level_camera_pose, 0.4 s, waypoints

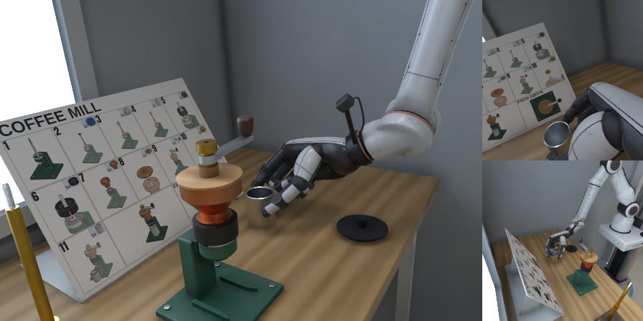R 16 338 684, -74 62 -26, -33 0 94, 30, tips 21 31 177, 22 103 178, 9 62 106, -14 57 94, -30 56 85. Base. Camera 1168, -3 35 94, 100 8 0
R504584421426562474467500594030t500500500i500500500m500500500r500500500l500500500 B500500500

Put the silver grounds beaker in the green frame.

R504584421426562474467500594013t501514497i501484497m500500492r500500493l501501494
